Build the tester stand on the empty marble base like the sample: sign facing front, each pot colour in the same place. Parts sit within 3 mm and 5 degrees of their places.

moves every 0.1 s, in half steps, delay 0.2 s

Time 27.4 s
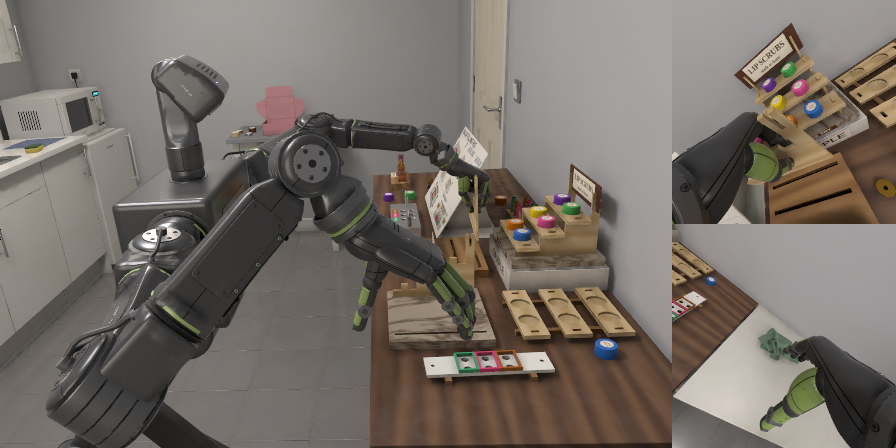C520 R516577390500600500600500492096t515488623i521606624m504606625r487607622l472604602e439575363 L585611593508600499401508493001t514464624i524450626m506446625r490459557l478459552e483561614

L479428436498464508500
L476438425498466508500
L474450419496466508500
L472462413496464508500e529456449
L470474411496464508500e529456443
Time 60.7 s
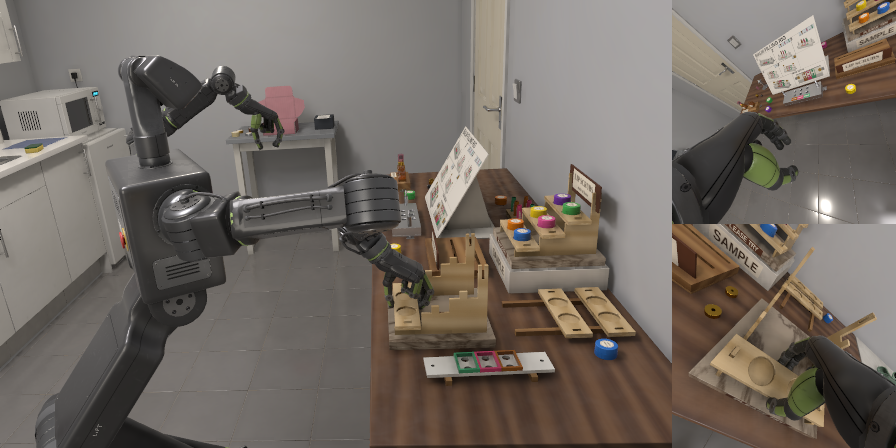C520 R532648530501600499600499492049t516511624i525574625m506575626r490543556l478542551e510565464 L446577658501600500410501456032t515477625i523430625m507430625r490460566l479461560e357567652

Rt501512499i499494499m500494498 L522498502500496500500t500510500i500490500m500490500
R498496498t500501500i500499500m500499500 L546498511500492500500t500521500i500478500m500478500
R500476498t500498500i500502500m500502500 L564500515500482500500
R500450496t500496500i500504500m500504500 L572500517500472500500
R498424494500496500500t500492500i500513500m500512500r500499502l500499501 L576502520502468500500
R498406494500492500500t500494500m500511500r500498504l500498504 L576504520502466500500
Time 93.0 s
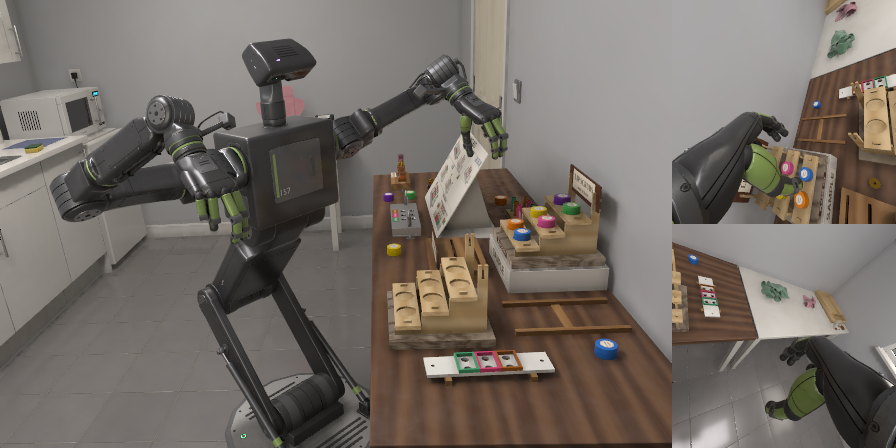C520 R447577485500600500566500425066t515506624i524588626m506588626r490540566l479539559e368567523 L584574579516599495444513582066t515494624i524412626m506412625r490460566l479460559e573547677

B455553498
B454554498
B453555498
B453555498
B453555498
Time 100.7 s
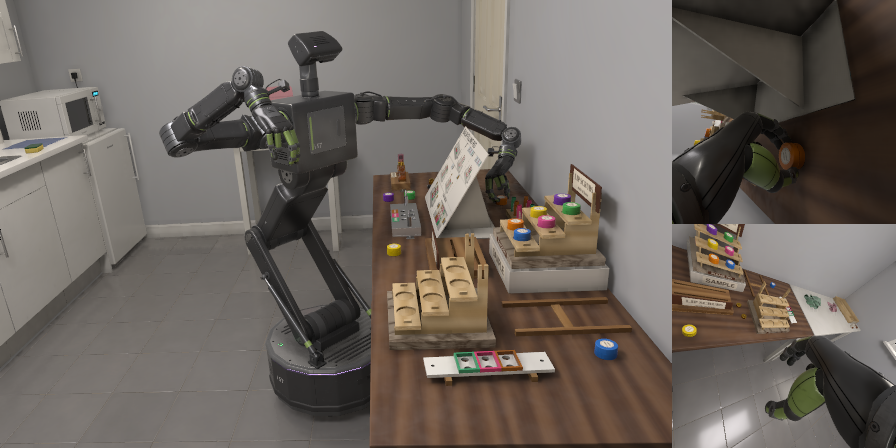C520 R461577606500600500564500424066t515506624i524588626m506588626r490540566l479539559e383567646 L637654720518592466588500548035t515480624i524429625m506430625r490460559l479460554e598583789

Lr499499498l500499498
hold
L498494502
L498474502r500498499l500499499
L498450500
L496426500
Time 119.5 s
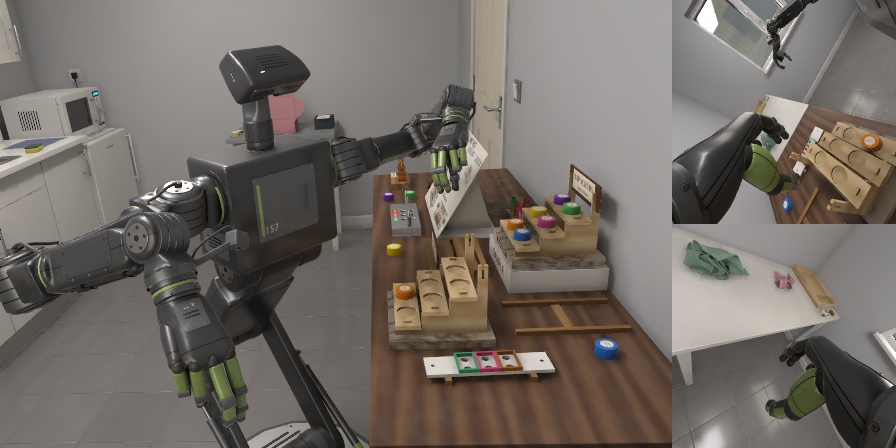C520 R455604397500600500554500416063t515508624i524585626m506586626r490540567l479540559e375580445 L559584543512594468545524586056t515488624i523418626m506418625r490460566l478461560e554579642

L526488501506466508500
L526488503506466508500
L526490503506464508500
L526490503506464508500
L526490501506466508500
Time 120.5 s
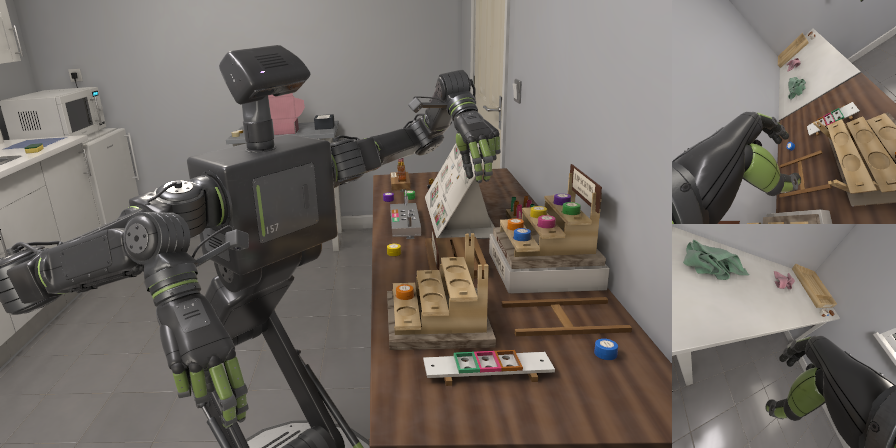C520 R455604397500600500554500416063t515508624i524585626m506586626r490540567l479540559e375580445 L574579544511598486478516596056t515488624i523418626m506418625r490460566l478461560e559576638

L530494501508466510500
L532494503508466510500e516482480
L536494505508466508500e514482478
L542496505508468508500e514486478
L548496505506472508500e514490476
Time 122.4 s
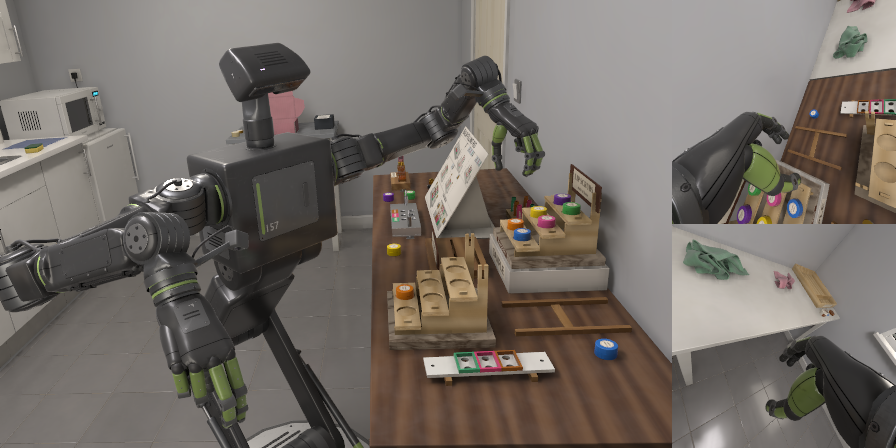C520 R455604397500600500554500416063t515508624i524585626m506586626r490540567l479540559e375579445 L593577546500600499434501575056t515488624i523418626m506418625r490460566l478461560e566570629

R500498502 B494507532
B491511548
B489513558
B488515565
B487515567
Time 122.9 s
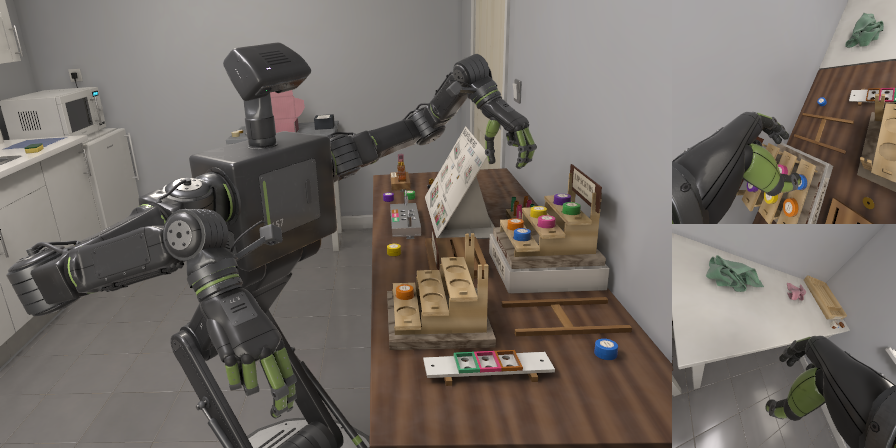C520 R477605404500600500564500423063t515508624i524585626m506586626r490540567l479540559e391579442 L594577570500600499425501566056t515488624i523418626m506418625r490460566l478461560e556570649

B487515567
B489513559
B491510548
B494507534
B497504518
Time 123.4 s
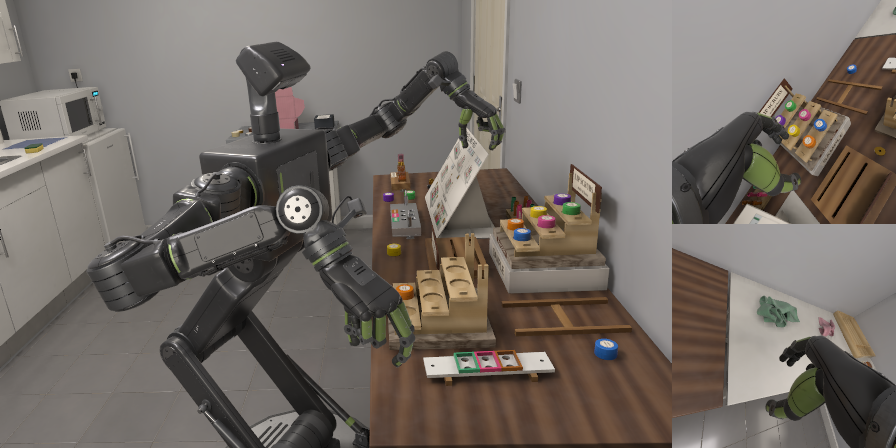C520 R512604424499600500580500440063t515508624i524585626m506586626r490540567l479540559e420579440 L588577613501600499412501547056t515488624i523418626m506418625r490460566l478461560e533570679

B499502509
B499505516
B497510533
B496514549
B495518560
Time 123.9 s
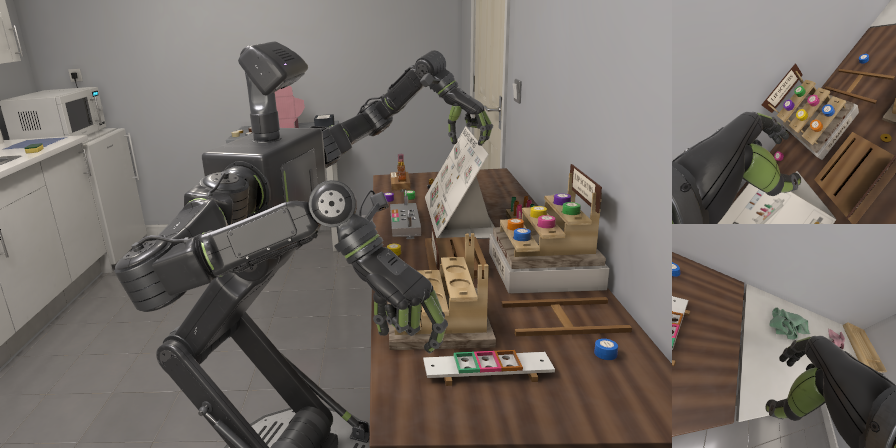C520 R524605431500600500585501447063t515508624i524585626m506586626r490540567l479540559e430579441 L584577625501600500408501540055t515488624i523418626m506418625r490460566l478461560e524570689

B494520566
B494520567
B494519565
B495516557
B496513546
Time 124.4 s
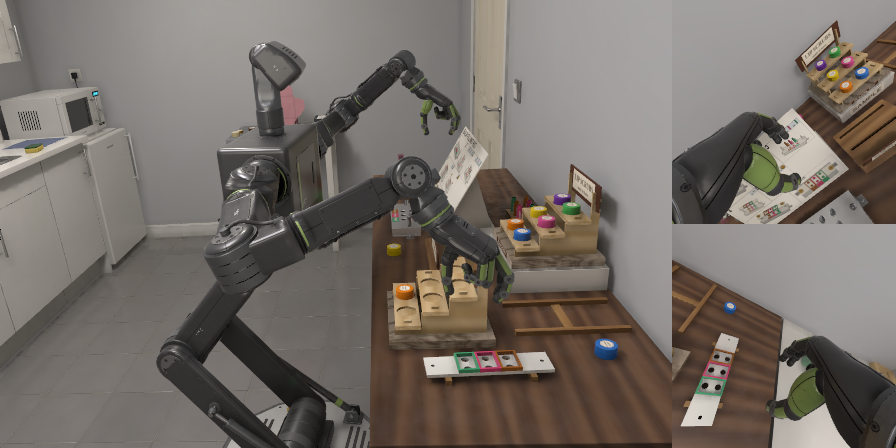C520 R556604464499600500595500469063t515508624i524585626m506586626r490540567l479540559e464579451 L569577667501600499401501517055t515488624i523418626m506418625r490460566l478461560e495570713

B497509532
B499505515
B500503509
B501505519
B501510537
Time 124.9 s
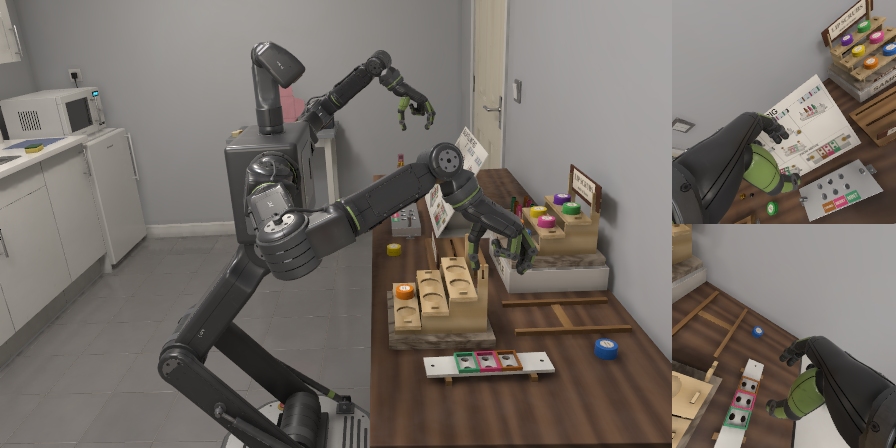C520 R568604480500600500598500479063t515508624i524585626m506586626r490540567l479540559e477579457 L558577683501600499400501506055t515488624i523418626m506418625r490460566l478461560e481570722

B502515552
B502519561
B502521567
B501521568
B501519565
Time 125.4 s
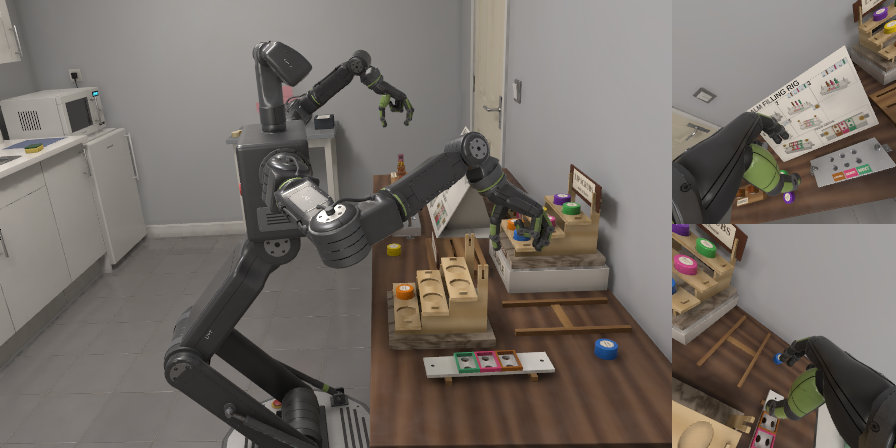C520 R588604513500600500600500498063t515508624i524585626m506586626r490540567l479540559e503579472 L540577710501600499401501487055t515488624i523418626m506418625r490460566l478461560e456570733

L496496496500500500500 B502516555
L498496494 B502512542
B501508527
B500503512
B501503511
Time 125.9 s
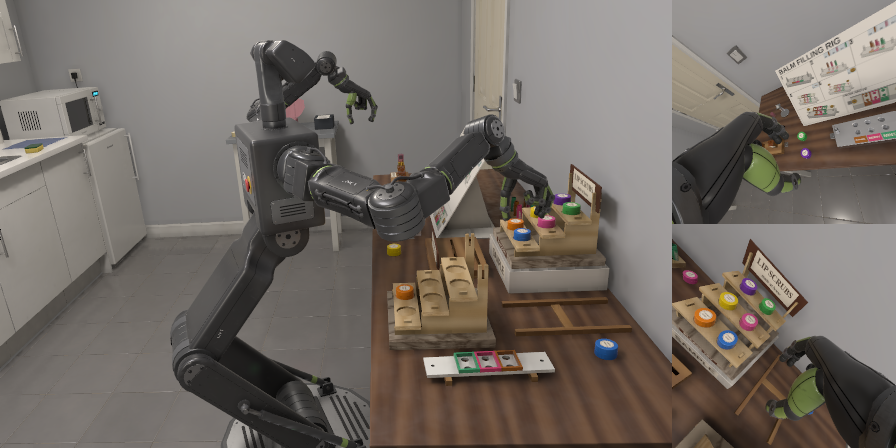C520 R601604547500600499599500517063t515508624i524585626m506586626r490540567l479540559e525579492 L516577733501600499405501468055t515488624i523418626m506418625r490460566l478461560e430570739

B504506524
B506511541
B508514555
B509517564
B509518569
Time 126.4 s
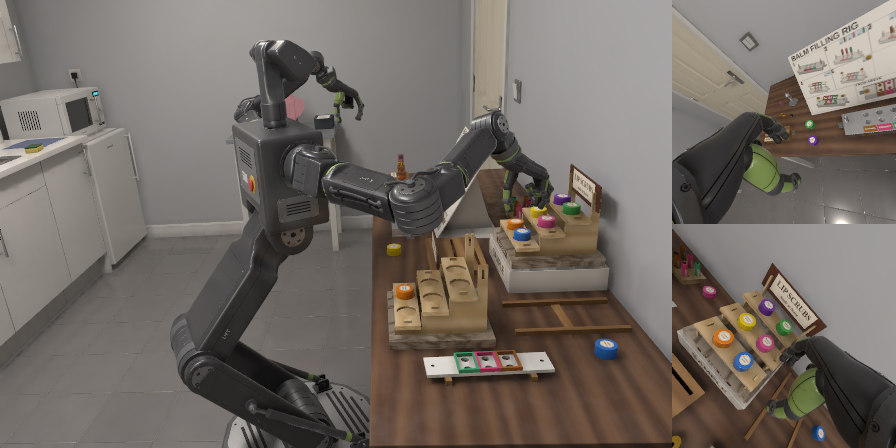C520 R607605568500600500596500528063t515508624i524585626m506586626r490540567l479540559e538579505 L502577742501600500409501458055t515488624i523418626m506418625r490460566l478461560e416570740

B509518567
B508516562
B507514552
B505510540
B503506523
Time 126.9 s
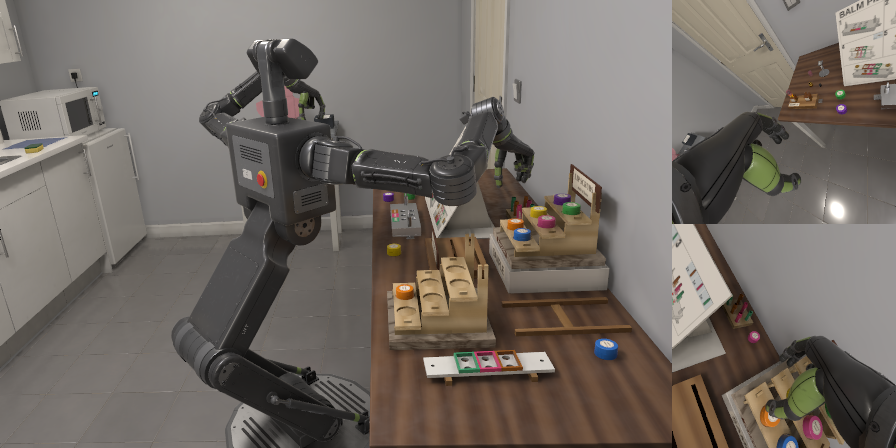C520 R612604617500600499587501550063t515508624i524585626m506586626r490540567l479540559e561579539 L469577761501600500422501437055t515488624i523418626m506418625r490460566l478461560e386570737

hold
hold
hold
hold
hold
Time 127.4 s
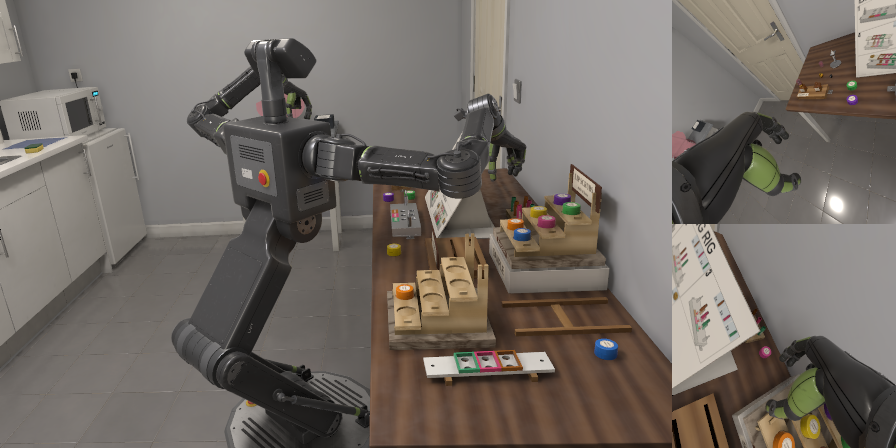C520 R612604625500600500585500553063t515508624i524585626m506586626r490540567l479540559e563579545 L463577763501600500425501434055t515488624i523418626m506418625r490460566l478461560e381570736

hold
hold
hold
hold
R520498512500502500500
R541500527500504500500
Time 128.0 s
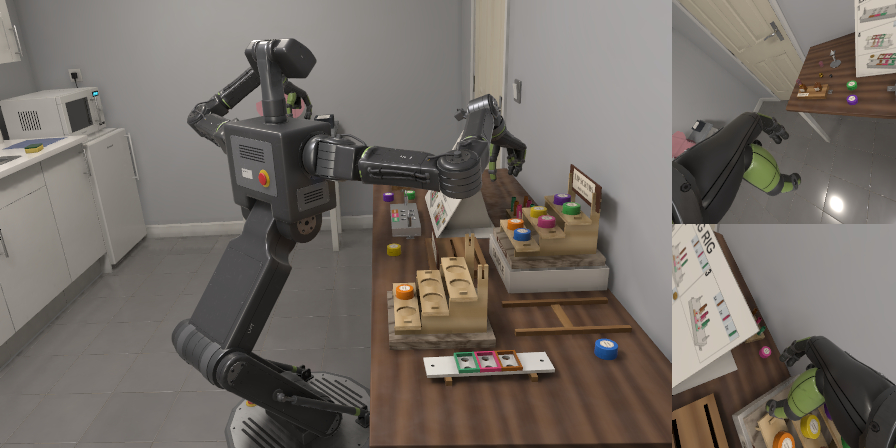C520 R612604625500600500585500553063t515508624i524585626m506586626r490540567l479540559e563579545 L463577763501600500425501434055t515488624i523418626m506418625r490460566l478461560e381570736

R563506541500510500500
R577512550500516498500
R583524554500518498500
R581536552500518498500
R573552546500520498500
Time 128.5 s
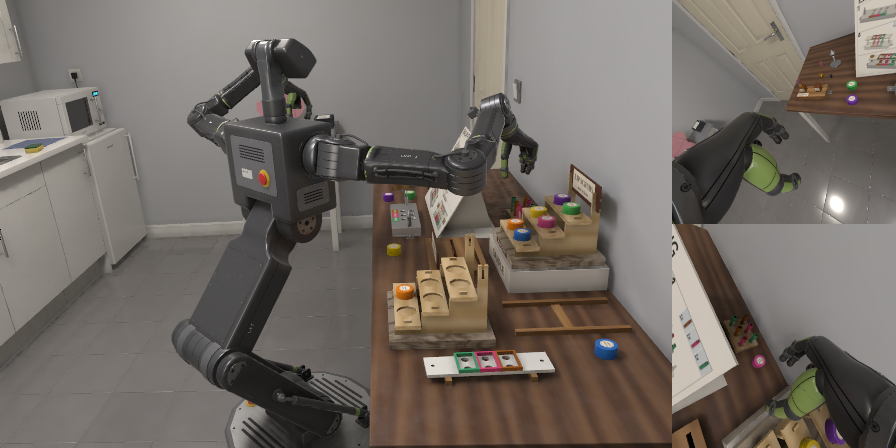C520 R627607635499600500589501546063t515508624i524585626m506586626r490540567l479540559e571582562 L463577763501600500425501434055t515488624i523418626m506418625r490460566l478461560e381570736

R561566539500520498500
R545582527500518498500
R530594517502516498500
R516596506502510498500
R506590502
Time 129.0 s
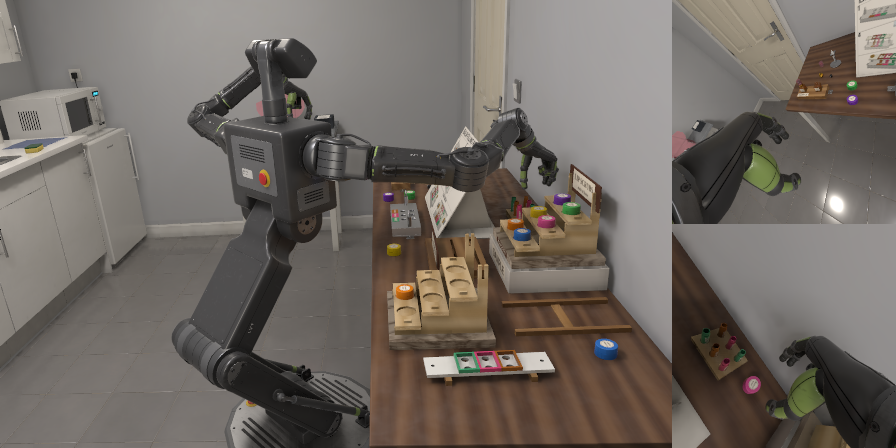C520 R644625645499600499595501530063t515508624i524585626m506586626r490540567l479540559e574588578 L463577763501600500425501434055t515488624i523418626m506418625r490460566l478461560e381570736

R500572500500502498500
R498548498
R498522498
R498506498
hold
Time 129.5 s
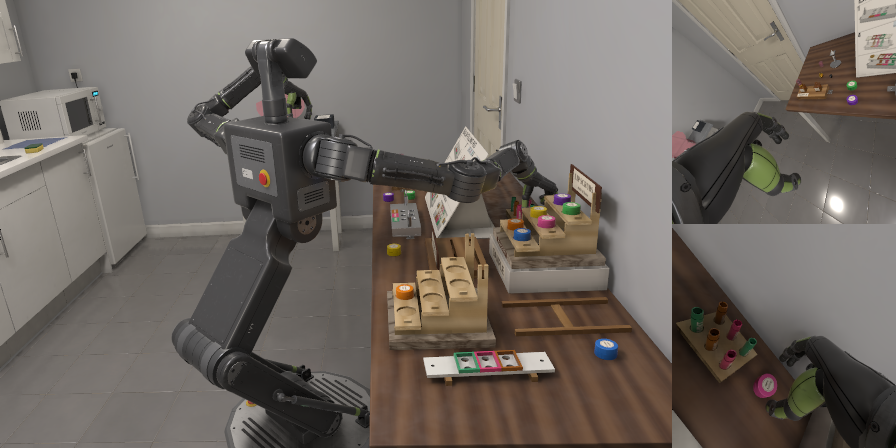C520 R645644646500600500596500527063t515508624i524585626m506586626r490540567l479540559e573594579 L463577763501600500425501434055t515488624i523418626m506418625r490460566l478461560e380570736

hold
R498520498t500505500i500496500m500495500
R498542498
R498548498t500505500i500496500m500495500
R500538498t500504500i500496500m500494500
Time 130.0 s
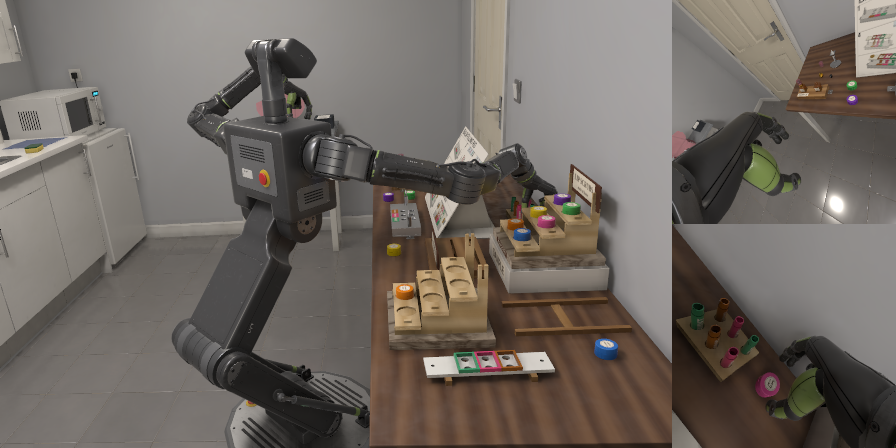C520 R645648646500600500596500527058t515510624i524583626m506583626r490540567l479540559e573596580 L463577763501600500425501434055t515488624i523418626m506418625r490460566l478461560e381570736

R498522498t500504500i500495500m500494500
Rt500504500i500495500m500494500
Rt500504500i500494500m500494500
Rt500504500i500494500m500494500
Rt500504500i500494500m500494500
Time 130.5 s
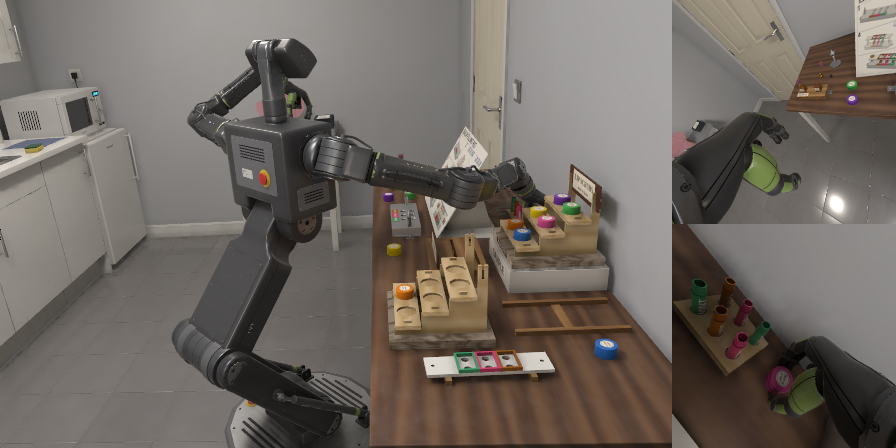C520 R645655646500600500596500527044t515516624i524576626m506574626r490540567l479540559e572598580 L463577763501600500425501434055t515488624i523418626m506418625r490460566l478461560e381570736

Rt500501500i500494500m500499500
Rt500499500i500493500
Rt500506499i500497499m500496498r500500499
Rt501512498i499497498m500494498r500500497l500500498
Rt501510499i499499499m500496499
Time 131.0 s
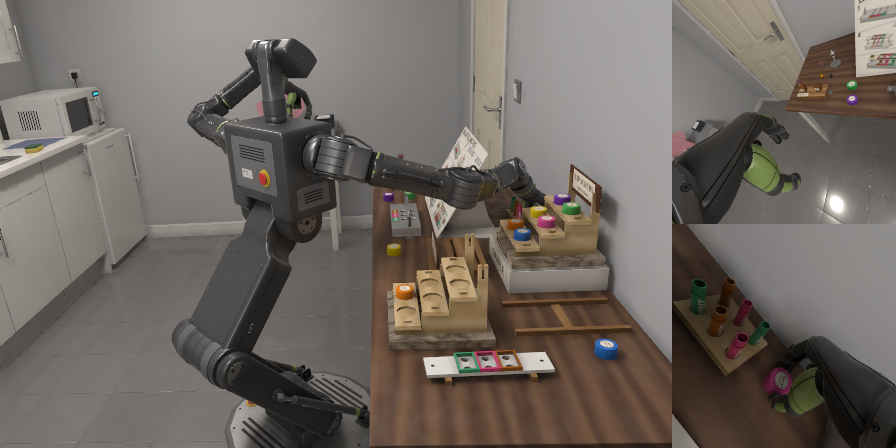C520 R645655646500600500596500527038t515516625i524569626m506570626r490540567l479540559e572598580 L463577763501600500425501434055t515488624i523418626m506418625r490460566l478461560e381570736

Rt501510499i499497499m500496499r500500497l501500497
Rt500510498i499495499r500500497
R500494500t500511498m500494498r500500497l501501498
R500476500r500500497l500500498
R500452500i500494499r500500497l500500498
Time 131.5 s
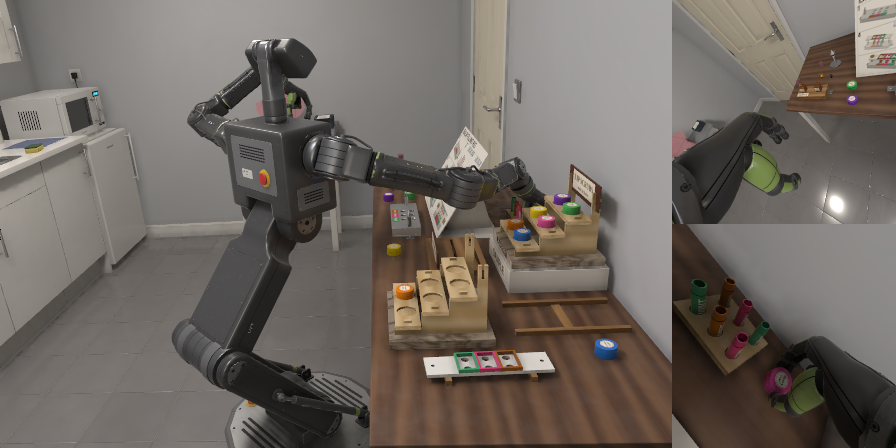C520 R645655646500600500596500527036t515519624i524570625m506570625r490540562l479540556e572598580 L463577763501600500425501434055t515488624i523418626m506418625r490460566l478461560e381570736

R500426498t500512498l500500498
R498410498r500501497l500501498
R496402498500506500500i499494499l500501498
R494400494500516500500m500493498
R492400490500524500500t501513498r500501499l500501499
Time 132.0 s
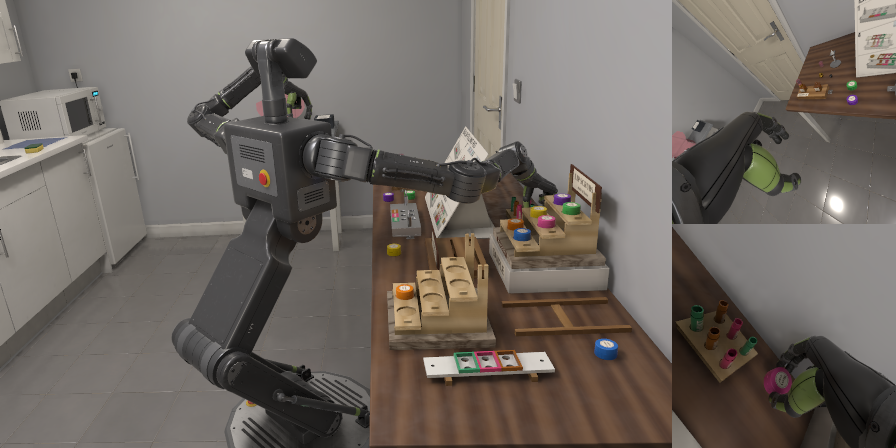C520 R645638646500600500596500526035t515519624i524570625m506569625r490540558l479541553e574591579 L463577763501600500425501434055t515488624i523418626m506418625r490460566l478461560e381570736

R490402484500530500500l500501499
R486404478500534500500t501514498r499501499
R481408470500534500500t501515497i499493498r499501499
R475416457500534500500r499502499
R469424447500534502500
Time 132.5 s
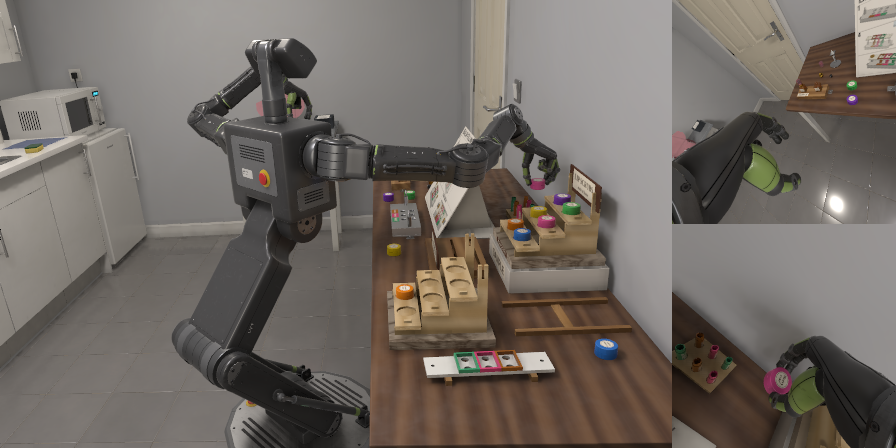C520 R642612642500600500600500501035t515519624i524570626m506569625r490542556l478542551e575581579 L463577763501600500425501434055t515488624i523418626m506418625r490460566l478461560e381570736

R463434437500534502500
R457446431500534500500
R456462423500534500500
R454474419500532502500e487488446
R454492421498528502500e485490446
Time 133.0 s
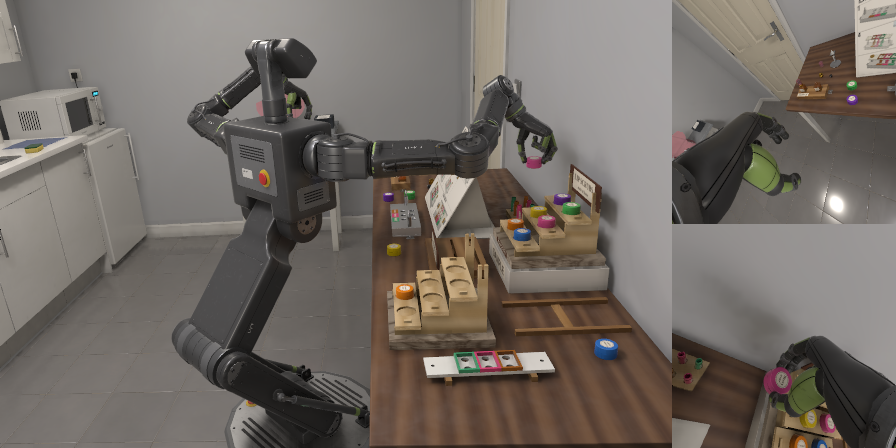C520 R633594627501600501595499469035t515519624i524570625m506569625r489543556l478542551e574575570 L463577763501600500425501434055t515488624i523418626m506418625r490460566l478461560e381570736

R459506431498522502500e483500446
R473520453500514502500
R486526478500506502500
R494522494500502502500
hold
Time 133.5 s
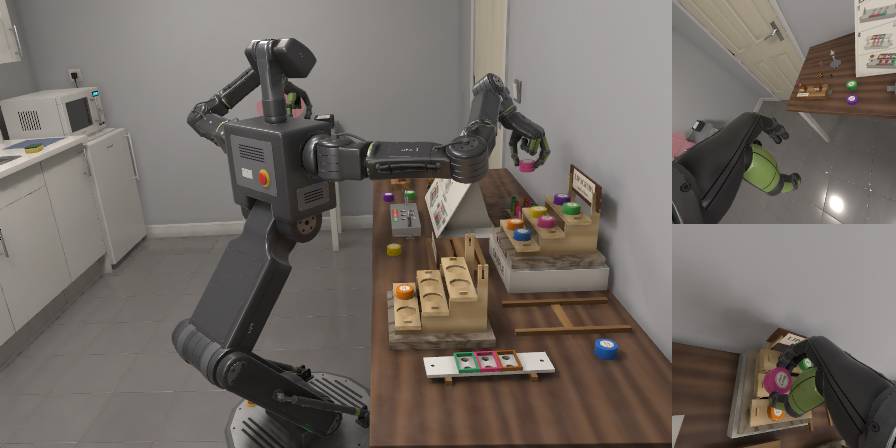C520 R623595610501600501587499450035t515519624i524570625m506569625r489543556l478542551e570576558 L463577763501600500425501434055t515488624i523418626m506418625r490460566l478461560e381570736

hold
hold
B500500499
B497502492
R500498498 B492504480
B487508465
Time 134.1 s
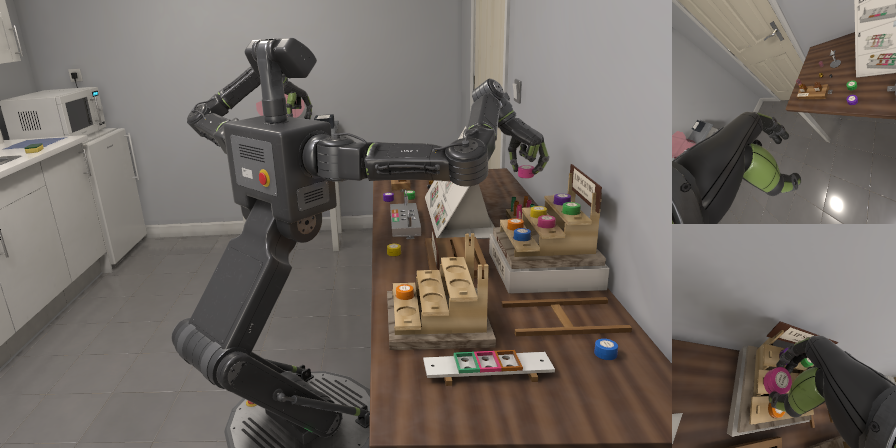C520 R623597610500600501586500450035t515519624i524570625m506569625r489543556l478542551e569576557 L463577763501600500424501435055t515488624i523418626m506418625r490460566l478461560e381570737

B482511452
B478513442
B475515434
B474517429
B473517427
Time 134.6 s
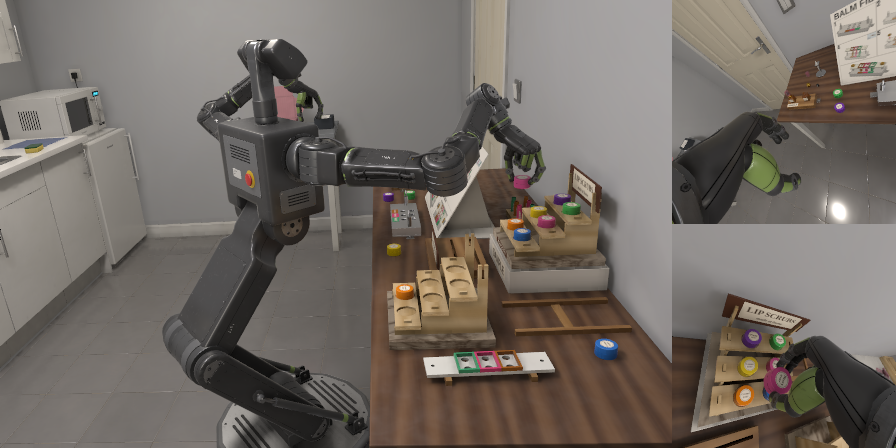C520 R608597580500600501577500436035t515519624i524570625m506569625r489543556l478542551e543576534 L476577758501600500415501448055t515488624i523418626m506418625r490460566l478461560e392570746

B473517428
B475516431
B478514439
B481512448
B486509462
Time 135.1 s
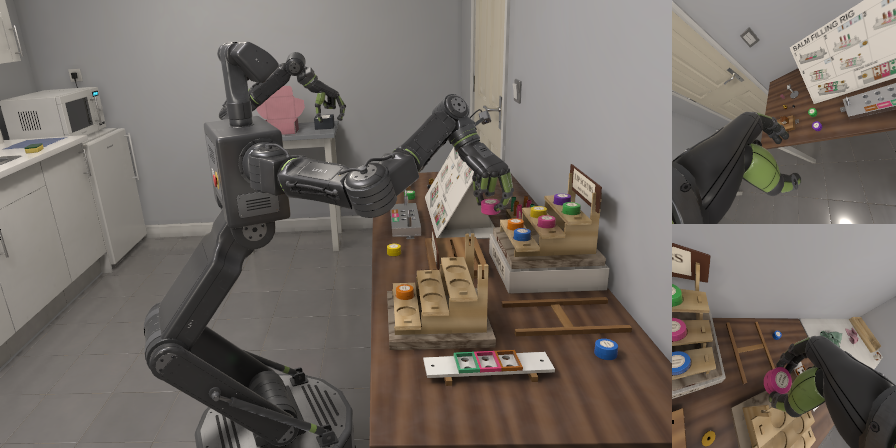C520 R574597539501600501557500418035t515519624i524570625m506569625r489543556l478542551e501576513 L494577746501600499404501472055t515488624i523418626m506418625r490460566l478461560e410570757

B491506475
B496502489
hold
Rt502515497m500492497
hold
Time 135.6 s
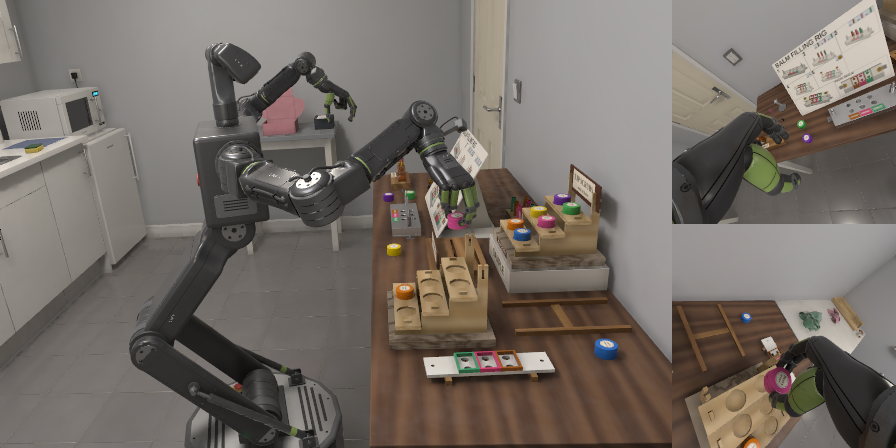C520 R558597526501600500548500413035t515519624i524570625m506569625r489543556l478542551e487576508 L501577740501600499402501483055t515488624i523418626m506418625r490460566l478461560e416570759

hold
hold
R476502490500504500500
R454512479500508500500
R441534473500516502500
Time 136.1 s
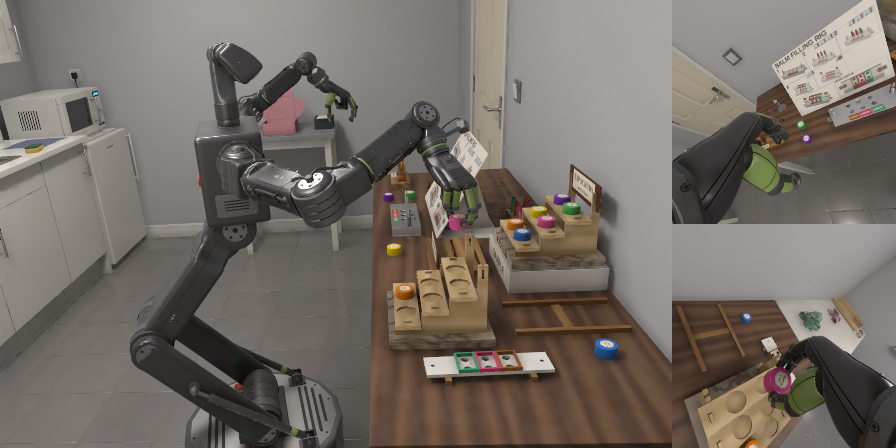C520 R559597526501600500548500413035t516519624i524570625m506569625r489543556l478542551e486576508 L501577740501600499402501482055t515488624i523418626m506418625r490460566l478461560e416570759

R441558473500524502500
R452580477500528502500
R468592485500528502500
R482594492500526504500
R490586496500522502500
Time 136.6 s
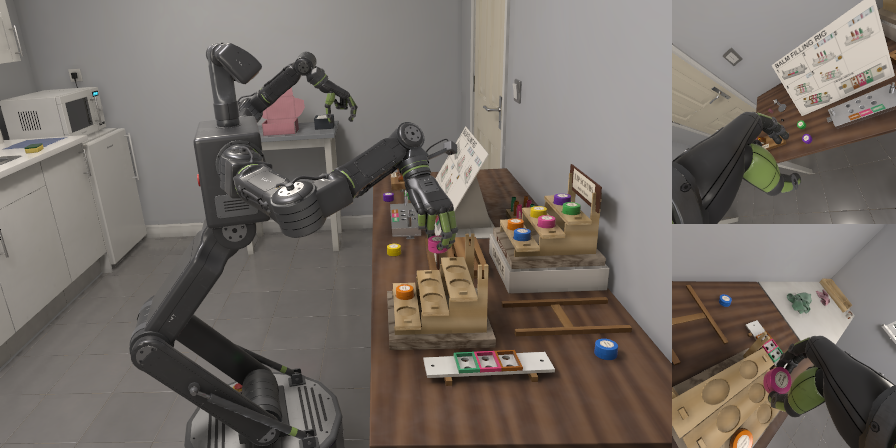C520 R545612520500600500531500405035t516519624i524570625m506569625r489543556l478542551e476580501 L501577740501600499402501483055t515488624i523418626m506418625r490460566l478461560e416570759

R496566498500514500500
R498546500500506500500
R498522500
R498506500
R498498500
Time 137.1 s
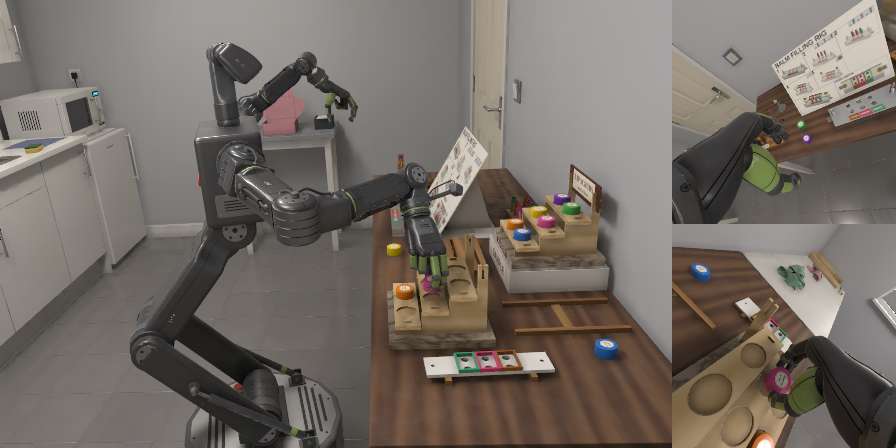C520 R544631519498600500517500401035t516519624i524570625m506569625r489543556l478542551e476583502 L501577740501600499402501483055t515488624i523418626m506418625r490460566l478461560e416570759

hold
hold
R500502500t500515497m500493498
R500506498
R500508498500500502500
R498508498
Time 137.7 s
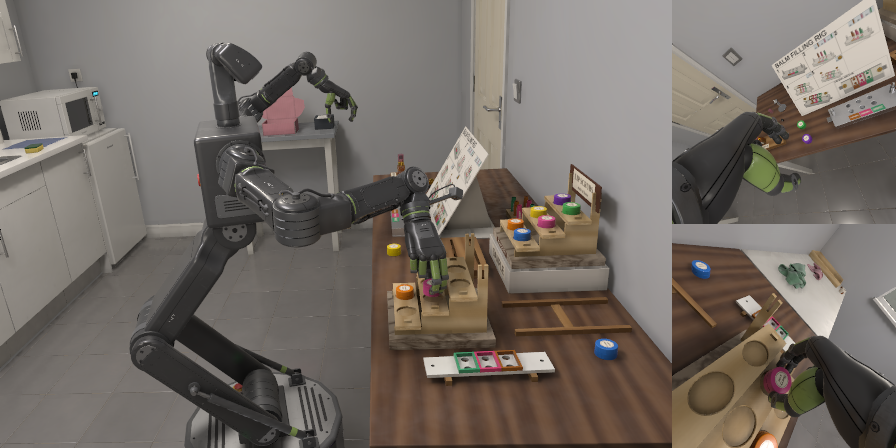C520 R544632519499600500517500402035t516519624i524570625m507569625r489543556l478542551e476584502 L501577740501600499402501483055t515488624i523418626m506418625r490460566l478461560e416570759

R498508500
R498506500
R498504500
R500504500
R500504500
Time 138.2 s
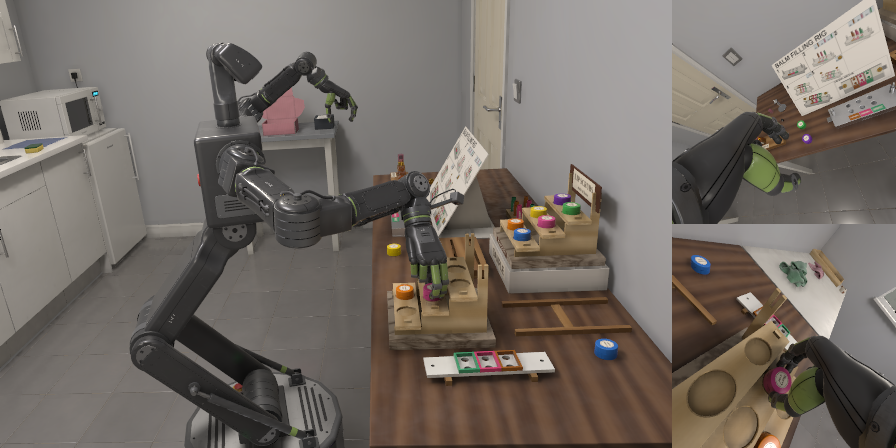C520 R544634519498600500517500401035t516519624i524570625m507569625r489543556l478542551e476584502 L501577740501600499402501483055t515488624i523418626m506418625r490460566l478461560e416570759

R498504500
hold
hold
R498484500500506500500
R498472500500512500500
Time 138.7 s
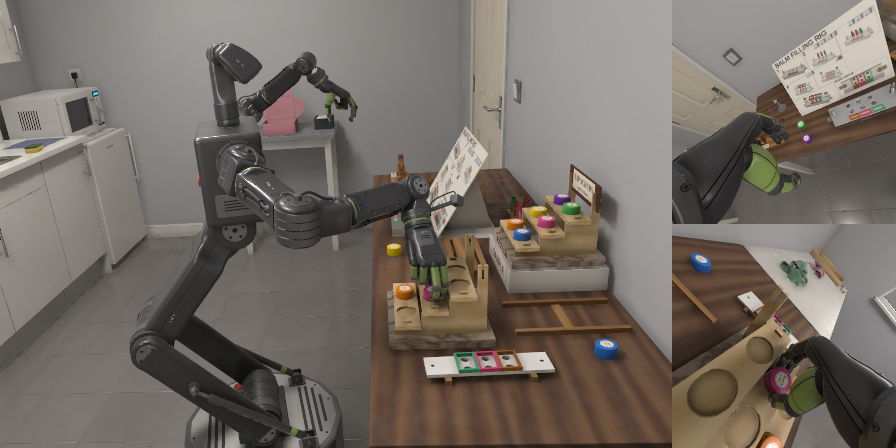C520 R544635519498600500517500402035t516519624i524570625m507569625r489543556l478542551e476584502 L501577740501600499402501483055t515488624i523418626m506418625r490460566l478461560e416570759

R500470500500520500500
R498476502500530500500e520494510
R498478502500534500500e526474513
R498478500500536500500e526452513 Le500502500
R498478500500538500500e524446514 Le502502500
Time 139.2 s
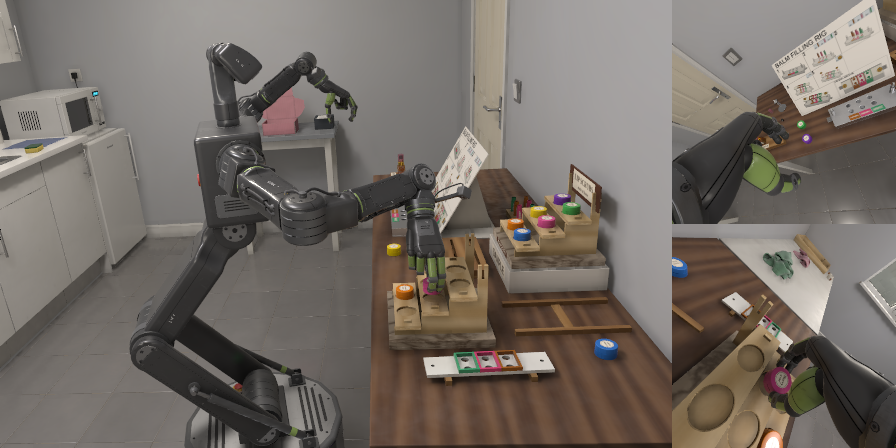C520 R543629519498600500496500400035t516519624i524570625m507569625r489543556l478542551e481582504 L501577740501600499402501483055t515488624i523418626m506418625r490460566l478461560e416570759

R496480498500538500500e522450516 Le502500500
R496486500500536500500e524460518
R498492500500538500500e522468518
R498496500500538500500e518474516
R498494500500536500500e518478516
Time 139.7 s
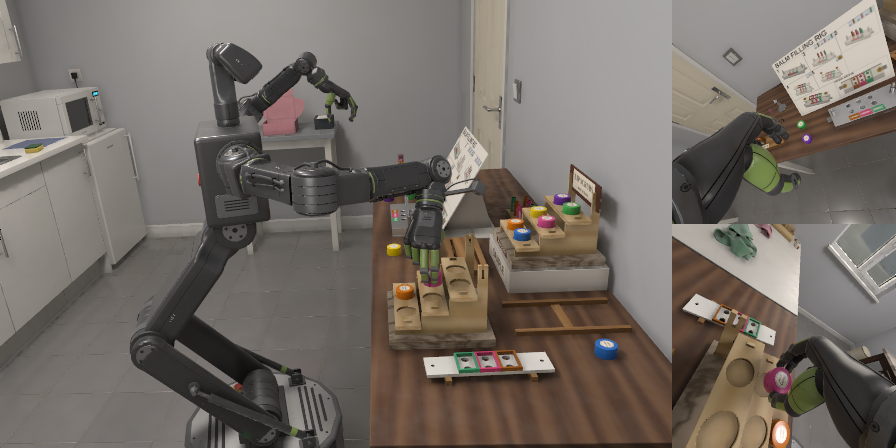C520 R543626519498600501462501408035t516519624i524570625m507569625r489543556l478542551e487570509 L501577740501600499402501483055t515488624i523418626m506418625r490460566l478461560e416570759

R498494500500536500500e516478516
R498494500500536500500
R498494500500536500500e516486516
R498496502500536500500
R498494502500536500500e514484516
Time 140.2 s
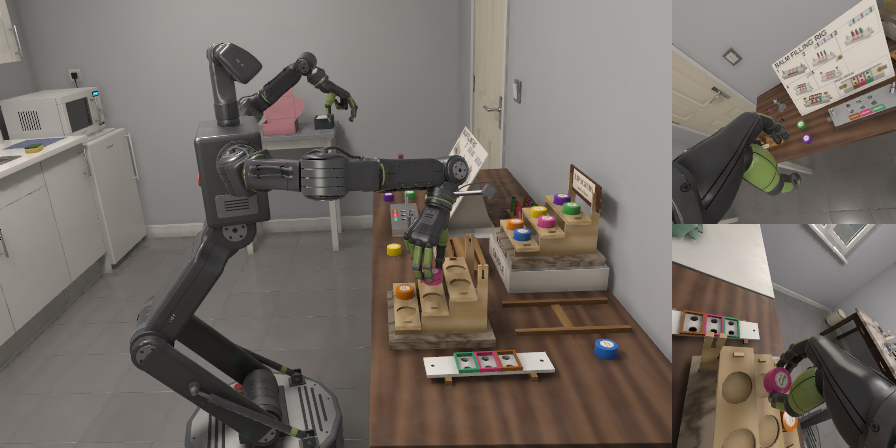C520 R543625520499600502433501426035t516519624i524570625m507569625r489543556l478542551e491565513 L501577740501600499402501483055t515488624i523418626m506418625r490460566l478461560e416570759

R498494500500536500500
R498494500500536500500e512488514
R498496500502536500500
R500496500500536500500
R498498500500538500500e510498510
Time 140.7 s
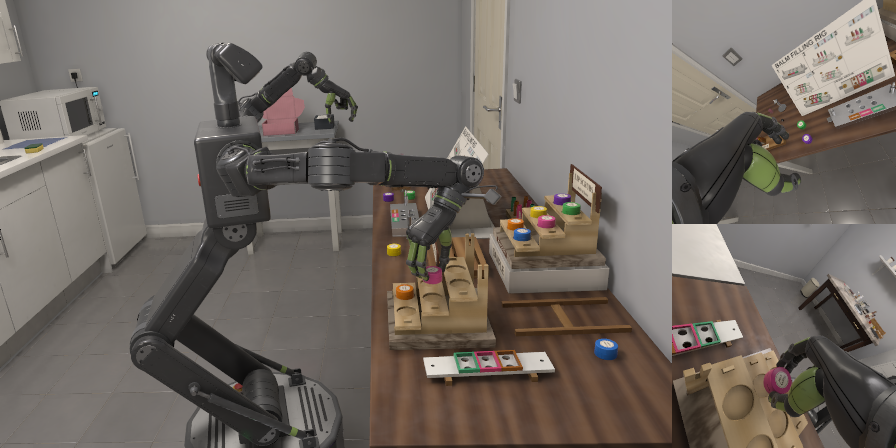C520 R543624520499600502412501453035t516519624i524570625m507569625r489543556l478542551e495562517 L501577740501600499402501483055t515488624i523418626m506418625r490460566l478461560e416570759

R498498500500536500500
R500498500500536498500
R498500500500536498500e506502504
R498498500500536500500
R500496500502536500500
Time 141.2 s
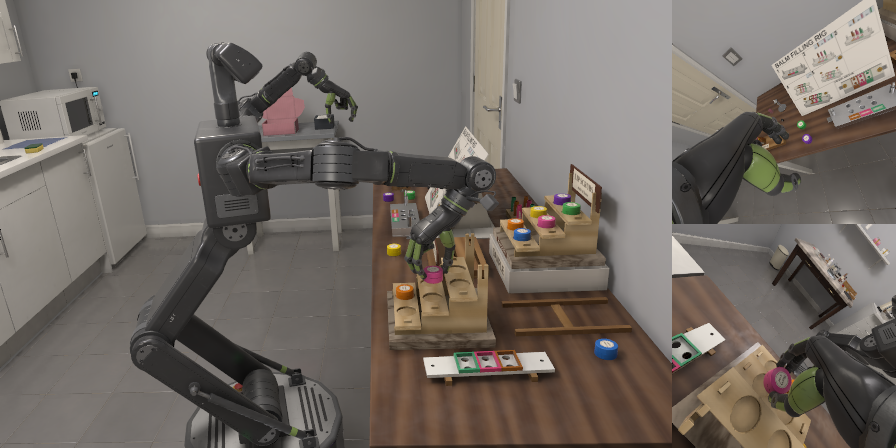C520 R544624520500600502401501486035t516519624i524570625m507569625r489543556l478542551e497562519 L501577740501600499402501483055t515488624i523418626m506418625r490460566l478461560e416570759

R500498500500536500500
R498498500500538500500
R498498500500536498500
R498498498500536498500
R498498500500536500500
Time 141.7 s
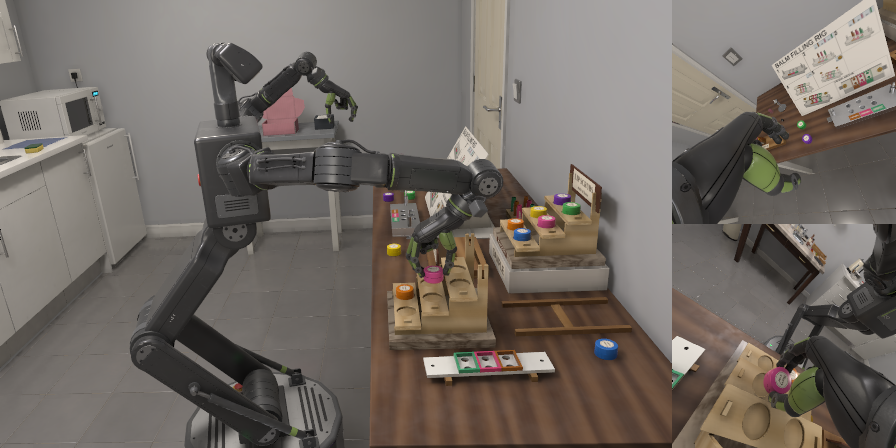C520 R544624520501600502402501520035t516519624i524570625m507569625r489543556l478542551e497564518 L501577740501600499402501483055t515488624i523418626m506418625r490460566l478461560e416570759

R500500500500536500500
R500500500500536500500
R498502500502536498500
R498502498502536498500t499515497i499494499e486496488
R498500498500538500500
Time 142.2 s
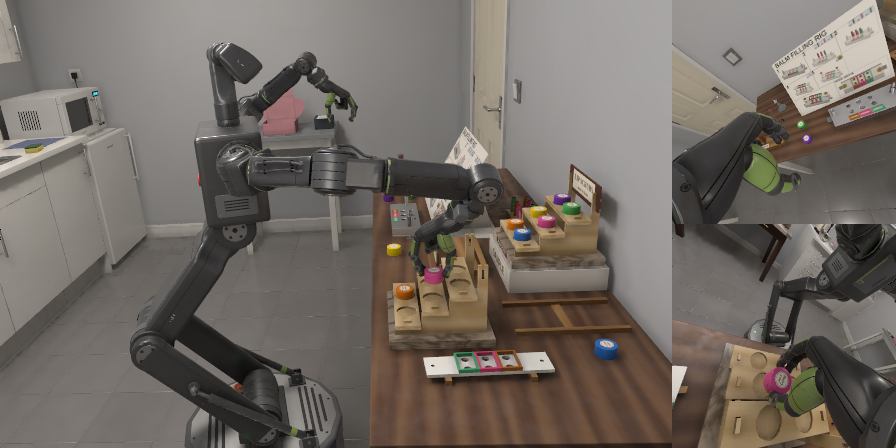C520 R544624520502600502415501552035t516519624i524570625m507569625r489543556l478542551e495566516 L501577740501600499402501483055t515488624i523418626m506418625r490460566l478461560e416570759

R500500500500536500500
R498502500500536500500
R498502500500536500500
R498500500500538498500
R498500498500538498500
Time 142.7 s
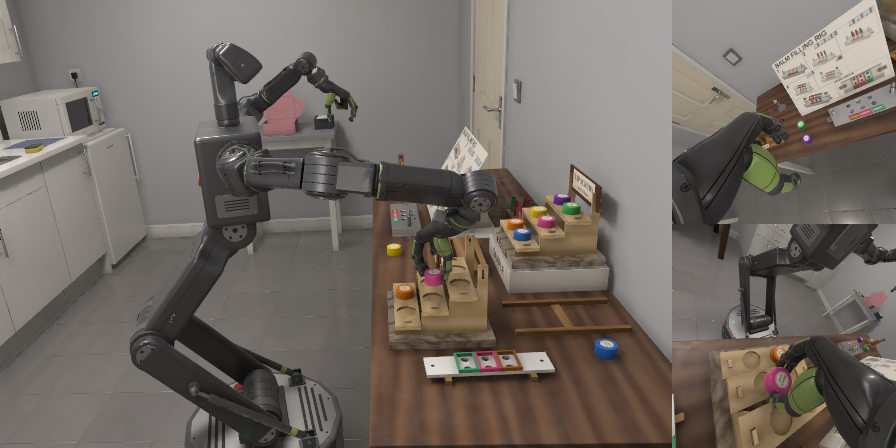C520 R544626520502600501438501578035t515519624i524570625m507569625r489543556l478542551e490566512 L501577740501600499402501483055t515488624i523418626m506418625r490460566l478461560e416570759

R498500498500536500500
R498502500500536500500
R498506500502536498500t502515497
R496508500502536498500
R496508500500536498500
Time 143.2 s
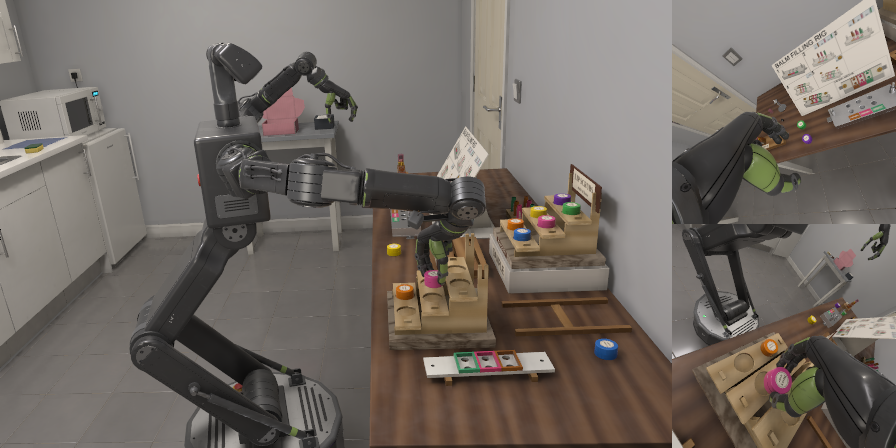C520 R544627520503600500468501595035t515519624i524570625m507569625r489543556l478542551e483567506 L501577740501600499402501483055t515488624i523418626m506418625r490460566l478461560e416570759

R498506500500536498500
R498506500500534500500
R498508500500532500500
R498510500500524498500
R496510500500514498500
